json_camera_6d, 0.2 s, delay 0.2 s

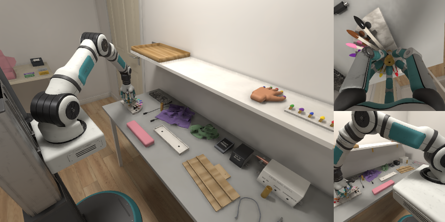R -312 -88 1287, -4 82 57, -75 -40 52, 33, tips 0 -25 147, 23 -7 147, 15 19 147, -14 20 147, -23 -8 147. Base. Camera 745, 4 -82 -57
{"arm": {"position": [-0.312, -0.088, 1.287], "rotation": [-0.656, 0.405, -0.637, -0.753, -0.400, 0.522], "gripper": 0.033, "thumb": [0.000, -0.025, 0.147], "index": [0.023, -0.007, 0.147], "middle": [0.015, 0.019, 0.147], "ring": [-0.014, 0.020, 0.147], "little": [-0.023, -0.008, 0.147]}, "base": [0.000, 0.000, 0.000]}

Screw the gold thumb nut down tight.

{"arm": {"position": [-0.312, -0.088, 1.287], "rotation": [0.141, 0.565, -0.813, -0.989, 0.045, -0.141], "gripper": 0.033, "thumb": [0.000, -0.024, 0.147], "index": [0.023, -0.007, 0.147], "middle": [0.014, 0.019, 0.147], "ring": [-0.015, 0.020, 0.147], "little": [-0.023, -0.008, 0.147]}, "base": [0.000, 0.000, 0.000]}
